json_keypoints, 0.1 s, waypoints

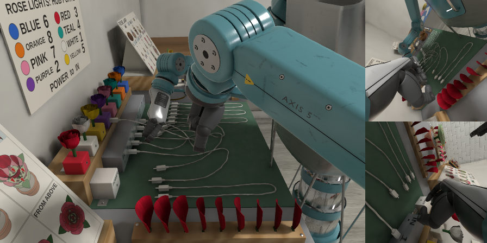R 513 -37 113, 49 1 -87, -7 100 -3, 8, tips 18 30 106, 18 64 108, 7 43 74. L 378 220 259, 25 0 -97, 0 100 0, 8, tips 17 -30 106, 18 -63 108, 6 -44 74. Base. Camera 388 608 512, 3 -88 -48, -100 -1 -3
{"right": {"points": [453.2, -37.7, 216.8, 513.5, -51.0, 113.0, 511.6, -23.0, 112.1], "thumb": [17.8, 30.5, 106.4], "index": [17.6, 64.1, 107.6], "middle": [6.5, 43.1, 73.5]}, "left": {"points": [348.0, 220.1, 375.5, 377.6, 234.2, 259.2, 377.7, 206.0, 259.3], "thumb": [17.4, -30.1, 106.2], "index": [18.1, -63.0, 107.7], "middle": [6.3, -43.6, 74.3]}, "base": [0.0, 0.0, 0.000]}

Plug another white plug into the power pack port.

{"right": {"points": [438.5, -9.0, 199.9, 497.3, -21.7, 95.0, 495.6, 7.4, 94.6], "thumb": [18.3, 29.8, 106.5], "index": [17.4, 64.1, 107.5], "middle": [6.5, 43.9, 74.2]}, "left": {"points": [348.4, 219.4, 375.8, 377.2, 234.2, 259.4, 377.4, 205.5, 259.3], "thumb": [17.9, -29.3, 106.6], "index": [17.5, -63.5, 107.8], "middle": [6.3, -43.2, 74.3]}, "base": [0.4, 0.0, 0.000]}
